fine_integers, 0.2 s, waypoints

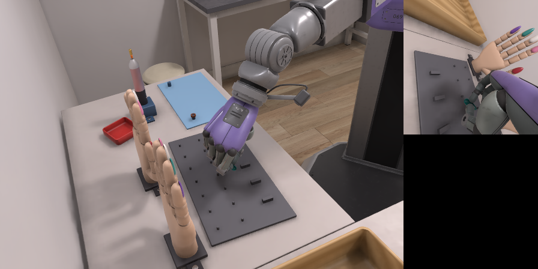R 700 -227 839, 1 -23 -97, 100 -2 2, 0, tips 18 37 104, 20 56 104, 7 33 78, -8 30 70, -17 31 63. Base. Camera 1126 35 1312, -64 -47 -61, -52 85 -11
70013,-22690,83853,21146,20711,-2224,0,1771,3709,10450,1956,5576,10376,653,3310,7762,-813,2967,7023,-1736,3084,6251,0,0,0

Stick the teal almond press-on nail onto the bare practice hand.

69841,-22576,84105,19543,20084,-3525,0,1771,3969,10289,1969,5264,10162,649,3303,7742,-829,2966,6896,-1669,3097,6299,14,-5,0
